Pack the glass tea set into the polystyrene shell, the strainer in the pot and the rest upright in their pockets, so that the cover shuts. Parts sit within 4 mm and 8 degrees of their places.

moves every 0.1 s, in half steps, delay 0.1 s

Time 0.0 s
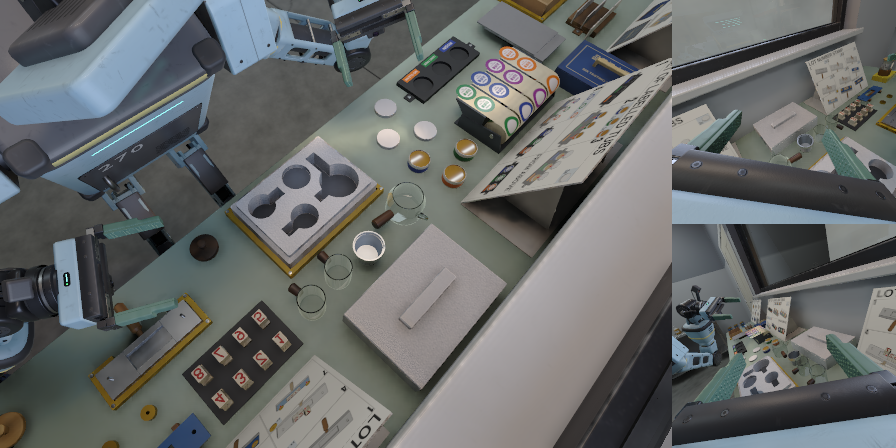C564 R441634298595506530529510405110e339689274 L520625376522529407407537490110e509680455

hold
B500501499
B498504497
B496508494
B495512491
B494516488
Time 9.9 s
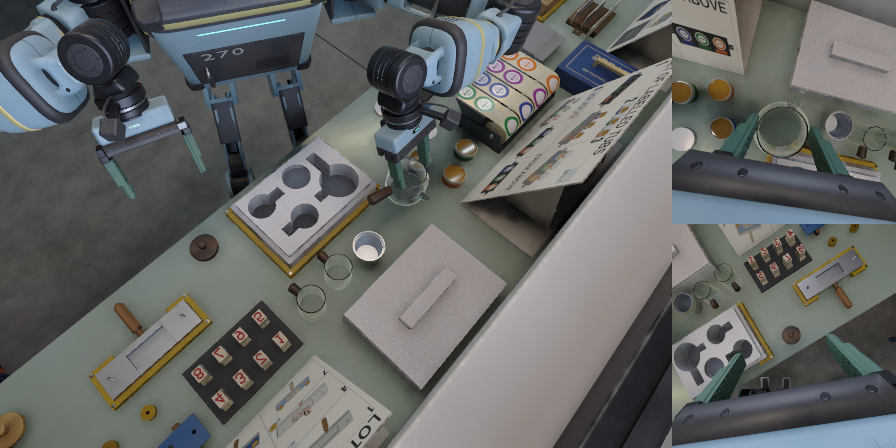C564 R428651340518591462410500457110e347630353 L536669356526593474429500430067e581634418

L448496512499556501500
L447498514499558501500
L445500515500560500500
L444498514500560500500
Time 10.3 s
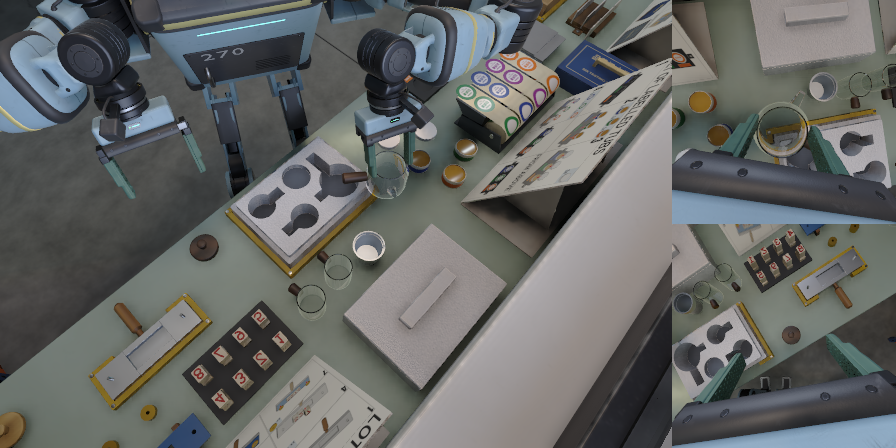C564 R428651340518591462410500457110e347630353 L525669358513593465406500466067e582634419

L444498514499558501500
L445500515501558501500e500500497
L446500518500558500500e495504493
L447498516499556501500e493514490
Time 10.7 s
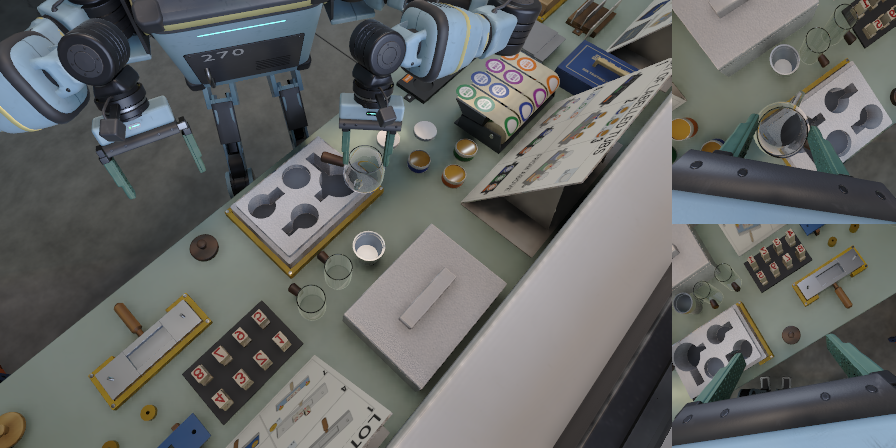C564 R428651340518591462410500457110e347630353 L513669362496593464401500511067e582635419

L454498515499550501500e493512490
L462502514500542500500e497510492
L473512508500530500500e495506493
L485524505500516500500
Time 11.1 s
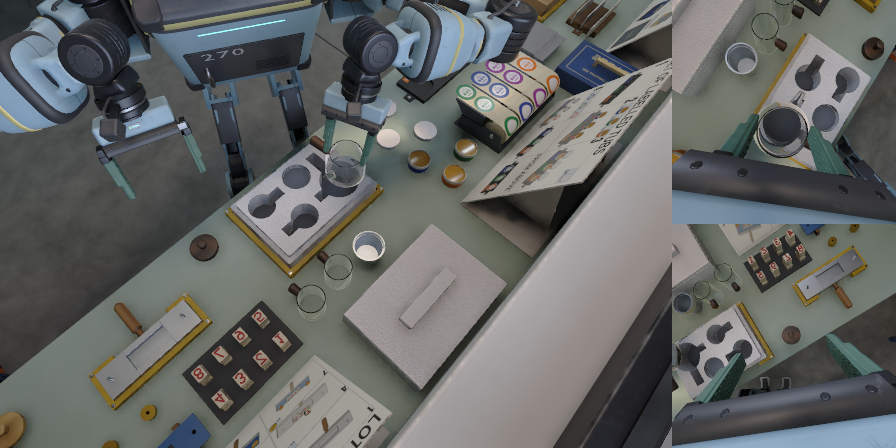C564 R428651340518591462410500457110e347630353 L504669365484593467411500545067e580637416

L494528503501506501500
L499526501
L500516500500500500500
hold
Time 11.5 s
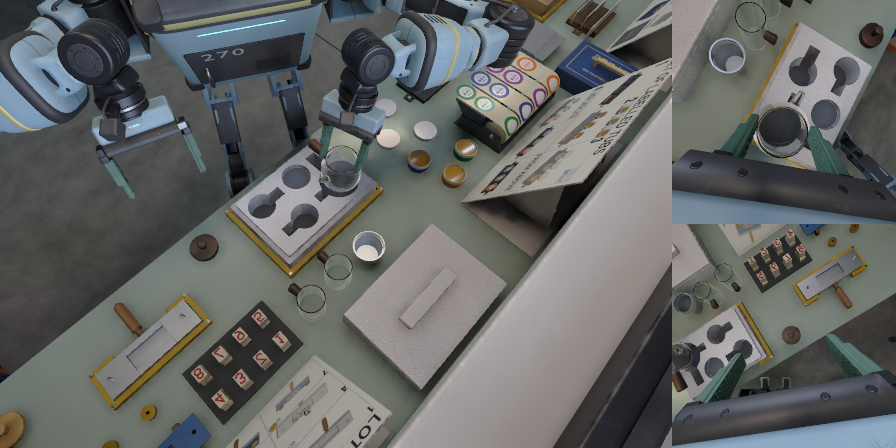C564 R428651340518591462410500457110e347630353 L502675365482593469413499549067e580640417

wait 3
L499500501
L496504502
L494506503500498500500
L496504502
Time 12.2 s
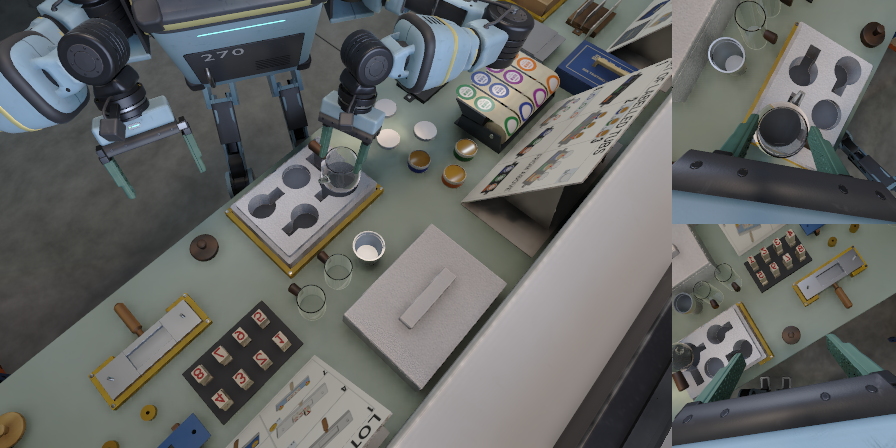C564 R428651340518591462410500457110e347630353 L502676366482593468413500549067e580641416

L499504501
L500510500
L500516500
L500518500
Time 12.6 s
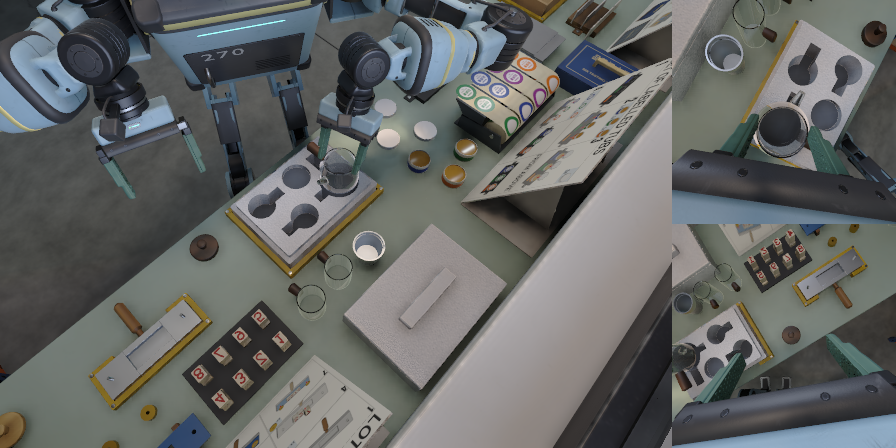C564 R428651340518591462410500457110e347630353 L501677366482593468412500548067e580641416

L499520501
L499522501
L500522500
L501522499
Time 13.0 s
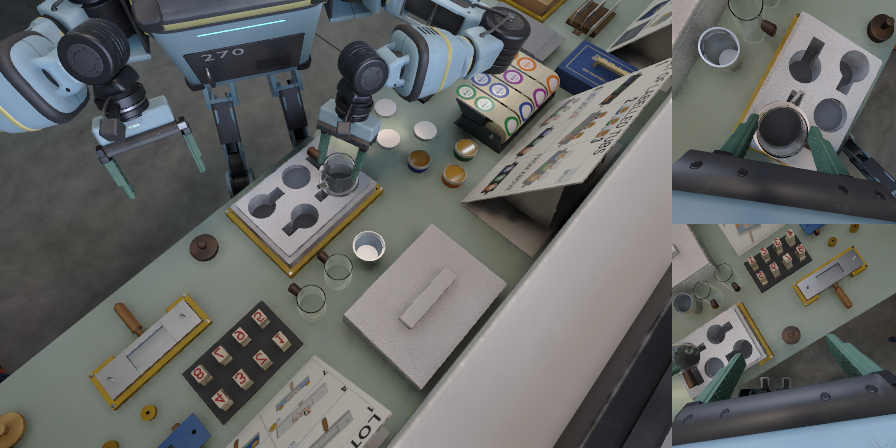C564 R428651340518591462410500457110e347630353 L501682366482593468412500548067e580644417

L501524501
L500522500
L500518500
L500514500
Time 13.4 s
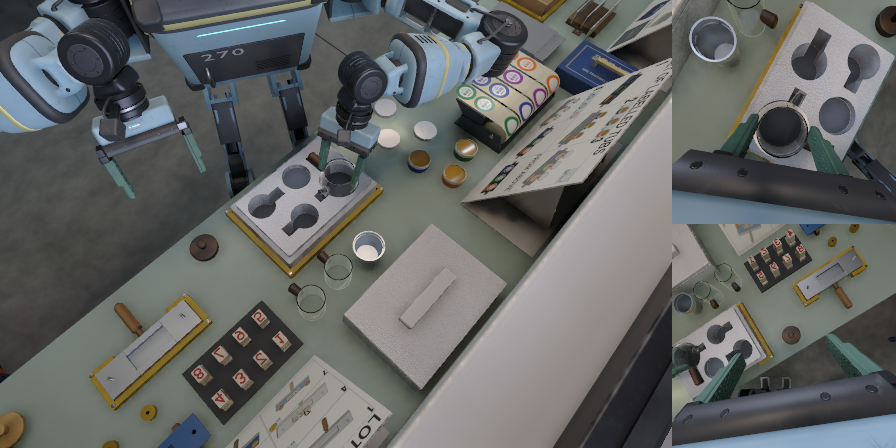C564 R428651340518591462410500457110e347630353 L501687366482593468412500548067e580647418

L499508501
L500502500
hold
hold
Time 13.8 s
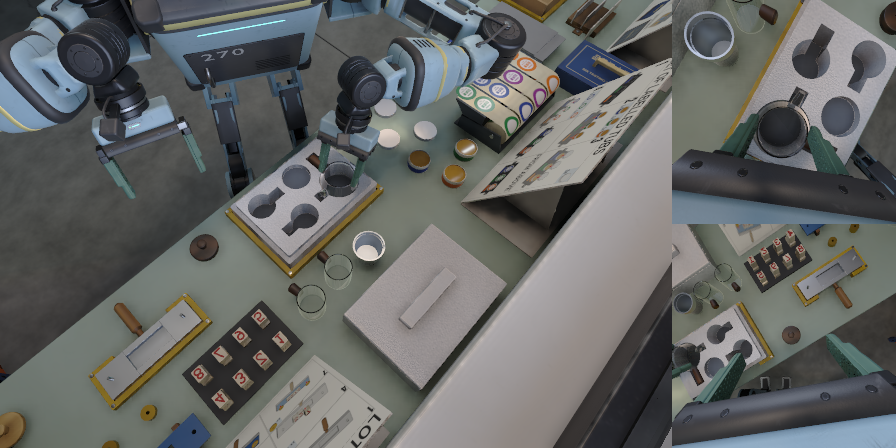C564 R428651340518591462410500457110e347630353 L501689366482593468412500548067e580648418

L500502500500500500515
hold
hold
hold
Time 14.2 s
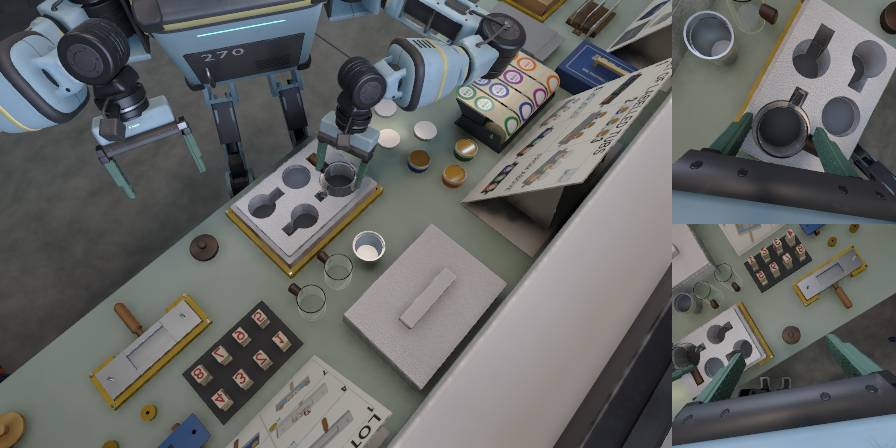C564 R428651340518591462410500457110e347630353 L501689366482593468412500548082e580648418

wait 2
L501482499
L504466490500498500503
L511468470500492500500
L522480447499484501504e495484487
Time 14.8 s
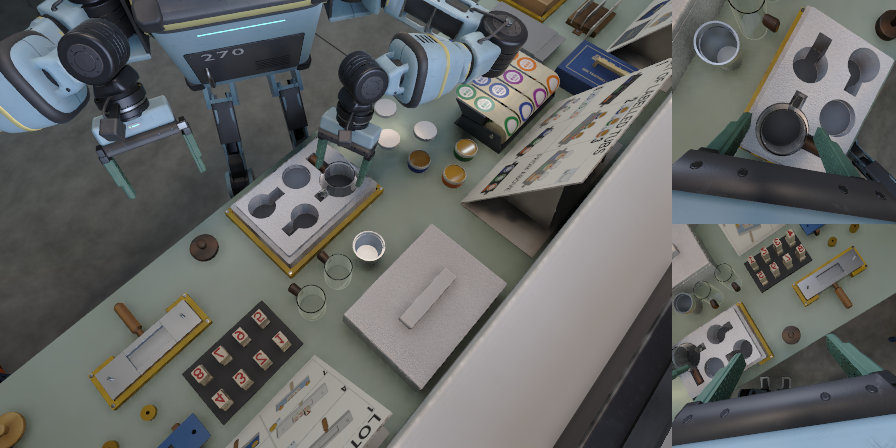C564 R428651340518591462410500457110e347630353 L502685364483593468412500547085e580646417

L535490418499478501500e492486482
L544494396499472499504
L548496386499468499500
L546496388497468500503
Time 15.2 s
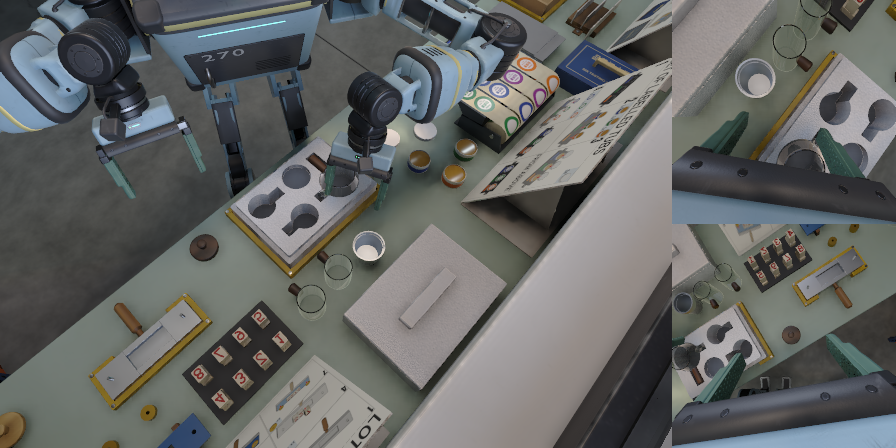C564 R428651340518591462410500457110e347630353 L510683345489593465405500530093e577644413

L540500406497474500500
L531506431497480500500
L519516458497488500500
L509522481
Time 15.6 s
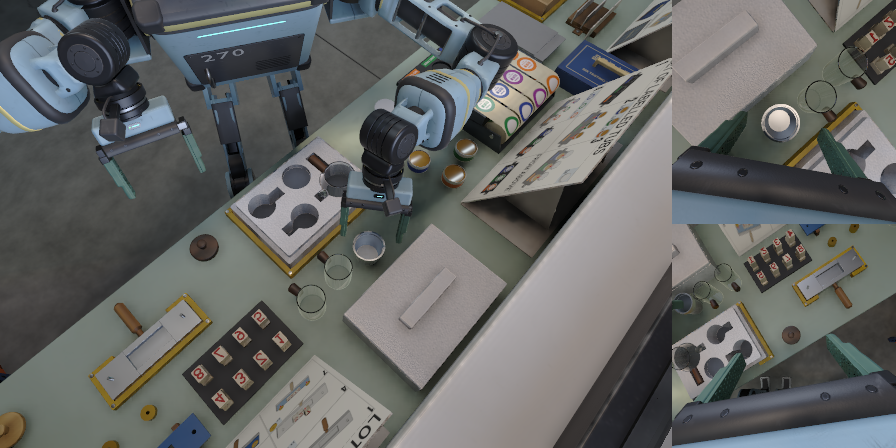C564 R428651340518591462410500457110e347630353 L517683327495592462401500513096e572644405

L503516494
hold
L499500499
hold
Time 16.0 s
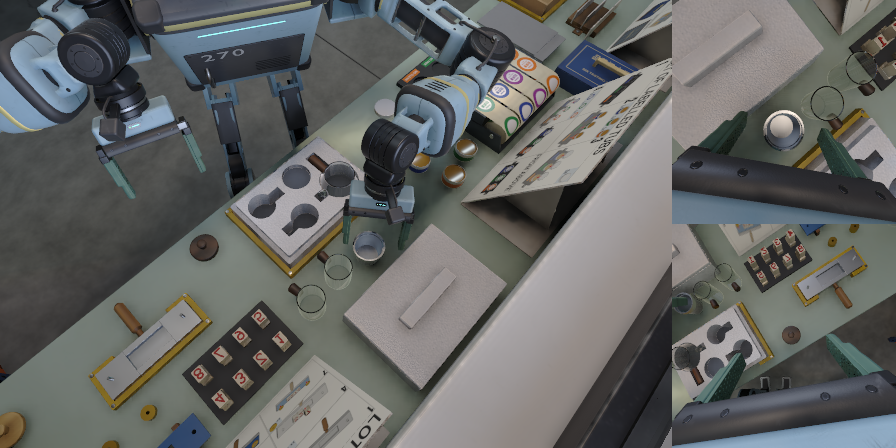C564 R428651340518591462410500457110e347630353 L518686326495592462401500512096e571646405

hold
hold
L497510503
L496520504500498500495
L496532504
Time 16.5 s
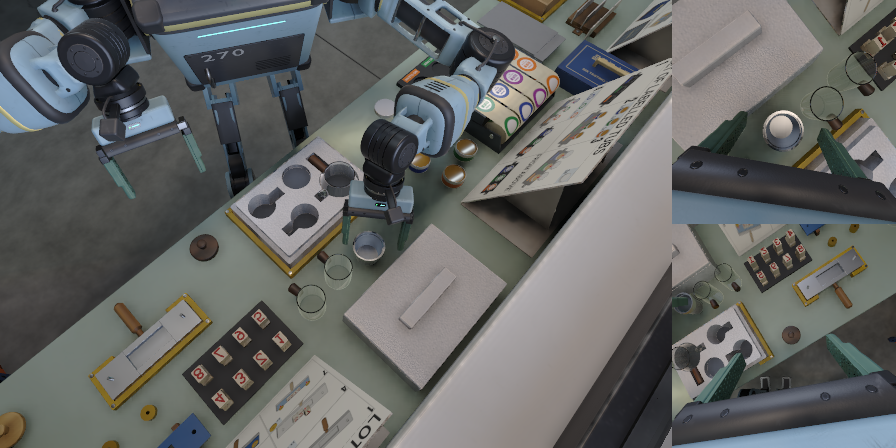C564 R428651340518591462410500457110e347630353 L517687326495592462401500512096e571646405

L494538503500500500497
L497534503
L499520501e500504503
L500510500e500496500
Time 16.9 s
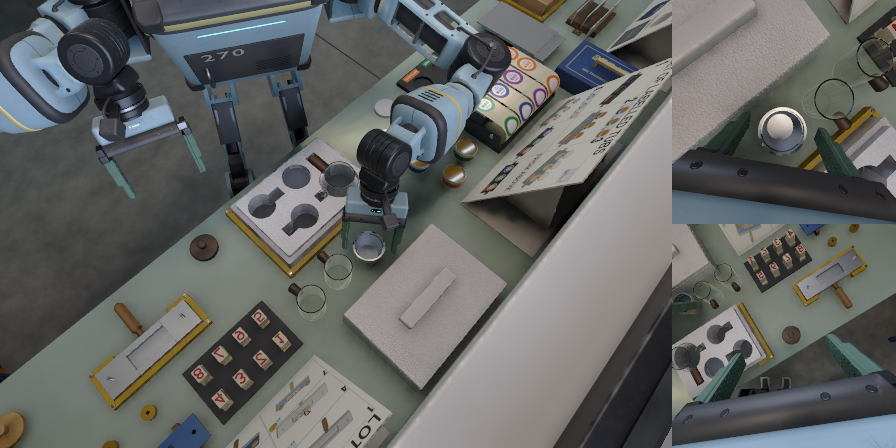C564 R428651340518591462410500457110e347630353 L517694326495592462401500511088e571650405

hold
hold
L500498500500500500471
hold
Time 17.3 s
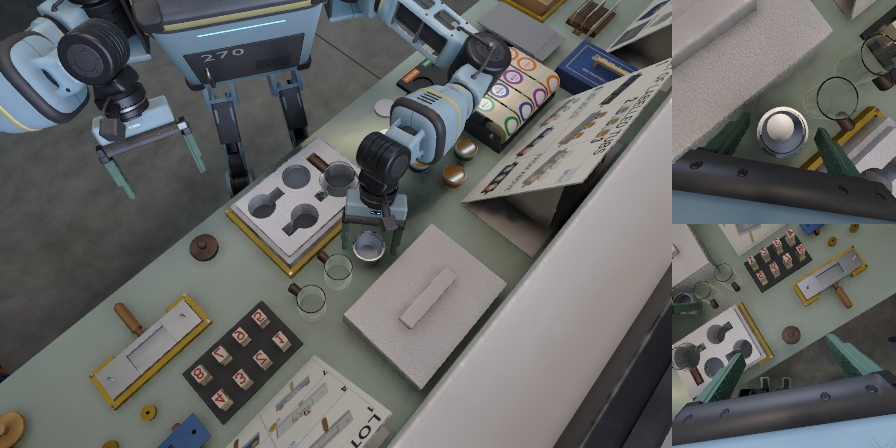C564 R428651340518591462410500457110e347630353 L517695326495592462401500511088e571649405

L500500500
hold
hold
hold
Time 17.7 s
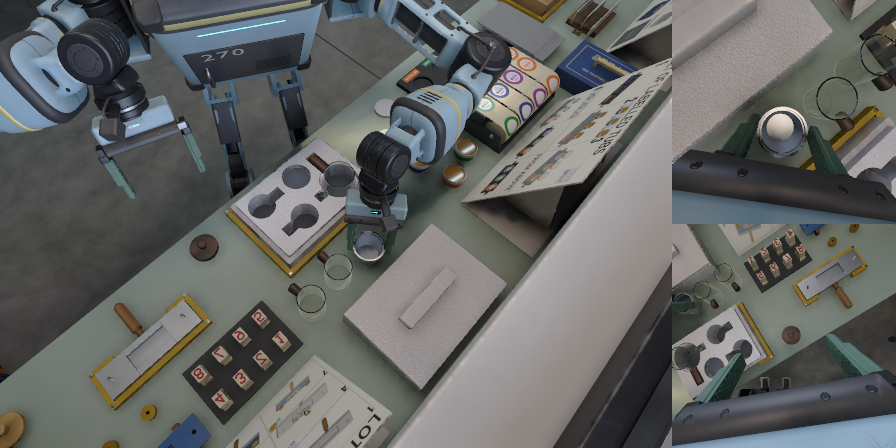C564 R428651340518591462410500457110e347630353 L517695326495592462401500511065e571649405

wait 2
L500492500
L500480500
L500460500
L500442500
L499428504
